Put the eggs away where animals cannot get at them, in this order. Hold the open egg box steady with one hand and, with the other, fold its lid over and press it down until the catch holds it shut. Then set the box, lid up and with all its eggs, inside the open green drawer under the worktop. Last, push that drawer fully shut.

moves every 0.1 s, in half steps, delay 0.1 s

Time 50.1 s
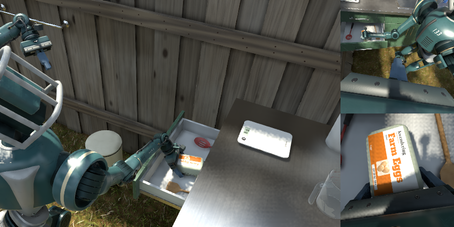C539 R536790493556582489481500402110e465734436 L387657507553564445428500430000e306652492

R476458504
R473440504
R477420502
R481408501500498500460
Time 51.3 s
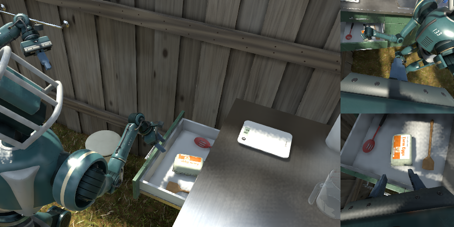C539 R505756499561579508512501401049e451743429 L387657507553564445428499430000e306652492

R420498519501472494460e488516476
R438510512501476497465e512516475
R462532502499484498500e522518472
R482548495499492498500e518518470
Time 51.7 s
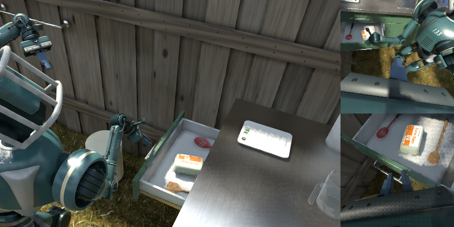C539 R489756502561577520531501405013e451747423 L387657507553564445428500430000e306652492

R497560492e517516469
R505564489
R506556491
R505540494
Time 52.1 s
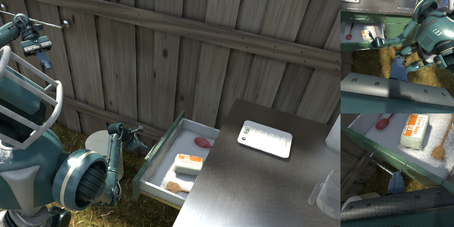C539 R488769501561577521533500406000e453750417 L387657507553564445428500430000e306652492

R504526495
R502514496
hold
hold
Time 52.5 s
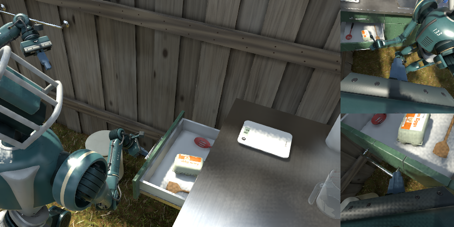C539 R488774500561577521533500406000e454750415 L387657507553564445428500430000e306652492

hold
R511500495
R525500490
R539500483502500499500
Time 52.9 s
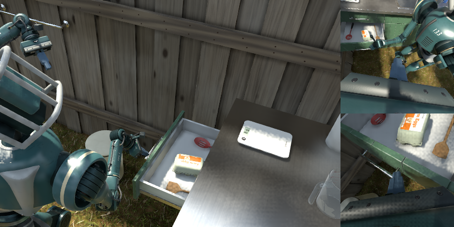C539 R491774499561577521533500406000e455751414 L387657507553564445428500430000e306652492

R551500475502502496500
R576500462502506489500
R600500451503510483500
R609500447505512482500
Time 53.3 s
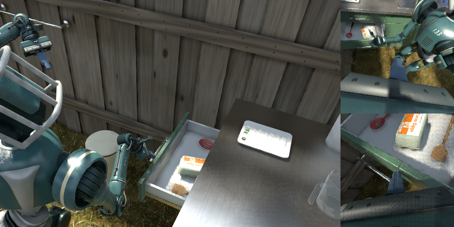C539 R505774492566572522531501405000e462752408 L387657507553564445428499430000e306652492

R607500448505512482500e539504461
R605500447504514481500
R606500446504514481500
R608498445502512482500
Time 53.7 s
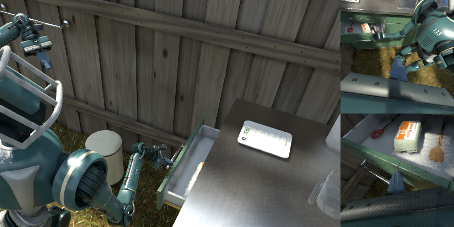C539 R527774482576562519523501403000e471753399 L387657507553564445428500430000e306652492

R608498445502512482500
R606498446504514481500
R605498447504514481500
R598498449502512482500
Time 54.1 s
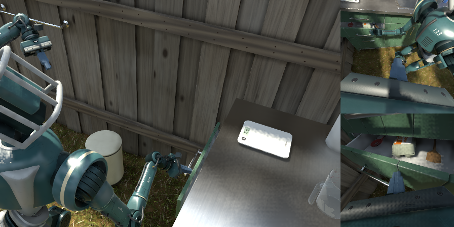C539 R549774471585551514515501401000e479751393 L387657507553564445428500430000e306652492

R589498453500510483500
R568498465501508487500
R548498474502508492500
R536500482500506493500
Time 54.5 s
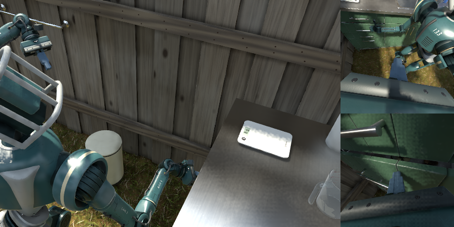C539 R564774464590542509510501400000e485749390 L387657507553564445428500430000e306652492

R534500482500504493500e506498501
R525500487
R513500494
R514500493499502498500
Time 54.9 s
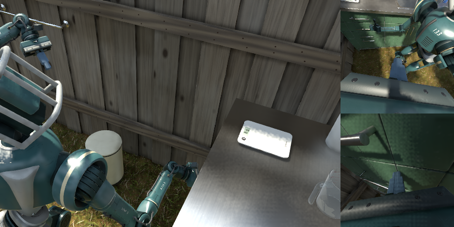C539 R568774462591540508509500400000e485748390 L387657507553564445428500430000e306652492

hold
hold
R498498501500502500500
R480496509500502500540
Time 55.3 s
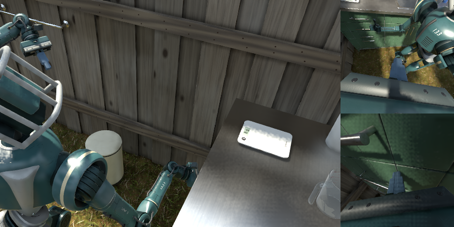C539 R568774462592539507508500400000e485749390 L387657507553564445428499430000e306652492

R453488523500500500540
R432484532500500500540
R427482536500500500540
R429482535500500500540
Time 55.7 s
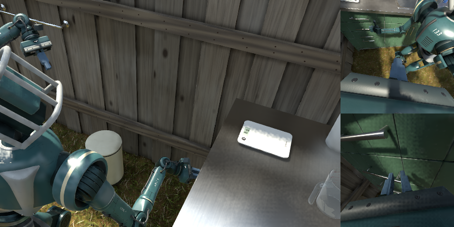C539 R555771468592539507508500400028e480751393 L387657507553564445428499430000e306652492

R443484527500500500540
R459488521500500500534
R473492514
R486496507
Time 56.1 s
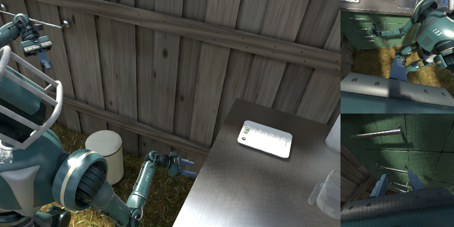C539 R545768472592539507508500400064e476752396 L387657507553564445428499430000e306652492

hold
hold
hold
R500500500
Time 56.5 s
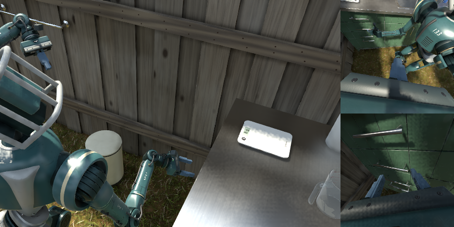C539 R545768473592539507508500400071e476752396 L387657507553564445428500430000e306652492

hold
hold
hold
hold
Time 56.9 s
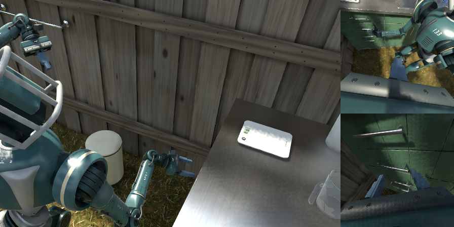C539 R545768473592539507508500400071e476752396 L387657507553564445428500430000e306652492

hold
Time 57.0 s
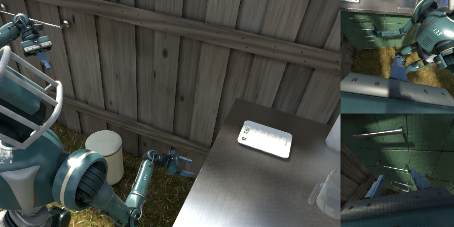C539 R545768473592539507508500400071e476752396 L387657507553564445428500430000e306652492

hold
hold
hold
hold
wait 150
done
